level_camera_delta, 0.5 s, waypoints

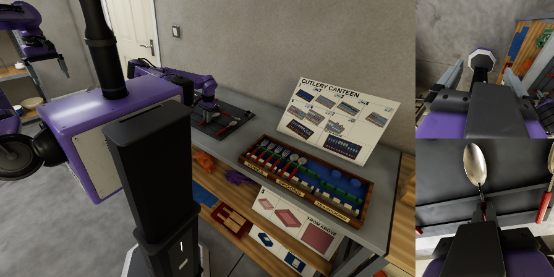R 13 599 975, 0 100 0, 75 0 -66, 11. L -619 304 788, 0 100 0, 67 0 74, 94. Base. Camera 1486, 2 60 80, 100 -3 0

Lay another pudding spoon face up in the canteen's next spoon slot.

R534452483500500500489 L500500500 B500500500
